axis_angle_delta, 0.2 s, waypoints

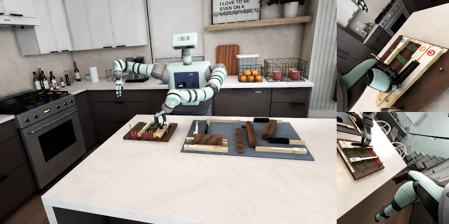R 408 -392 1121, 0 0 -100, 97 25 0, 81, tips 13 -10 103, 20 89 104, 5 90 105. L 572 -67 964, 2 3 -100, 2 100 3, 6, tips 12 -30 105, 20 -49 105, 5 -48 105. Base. Camera 1669 328 1450, -90 -28 -33, -27 96 -8

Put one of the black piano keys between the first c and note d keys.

right position: 0.0 0.0 0.0; thumb: 0.0 0.0 -0.1; index: 0.0 0.0 0.0; middle: 0.0 0.0 0.0
left position: 0.0 0.0 0.0; rotation: -0.03 0.95 0.31 0.3; gripper: 0.0; thumb: 0.1 -0.9 -0.3; index: 0.0 0.2 -0.1; middle: 0.0 0.6 -0.3
base: 0.0 0.0 0.0
